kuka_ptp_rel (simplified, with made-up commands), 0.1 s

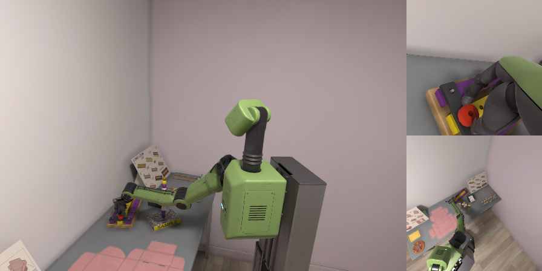R joints 32 31 59 -67 47, 589 -517 71, 1 0 -100, 53 -85 0, 4, tips 2 32 125, 29 59 125, 7 44 71, -10 41 64. Torso joints 738. Base. Camera 320 745 895, -13 -96 -26, -99 12 6

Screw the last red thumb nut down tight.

PTP_REL {A1 -0.06, A2 0.02, A3 0.11, A4 -0.05, A5 0.03}
GRIP(0.0)
SET_thumb({thumb_x 1.6, thumb_y -0.1, thumb_z -0.3})
SET_index({index_x -1.2, index_y 0.2, index_z 0.2})
